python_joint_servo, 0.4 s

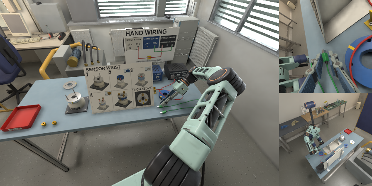R joints 68 73 38 63 -3 89 82, 431 -267 31, -4 77 -64, 83 -33 -45, 19. Torso joints 377. Base. Camera -6 103 667, 65 -28 -70, -40 -92 0
arm.servo_j([1.187, 1.282, 0.658, 1.094, -0.048, 1.554, 1.426])
arm.gripper.move(0.019)
torso.move(0.377)
base.move(0.000, 0.000, 0.000)

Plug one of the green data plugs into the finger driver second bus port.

arm.servo_j([1.228, 1.242, 0.661, 1.200, -0.054, 1.474, 1.395])
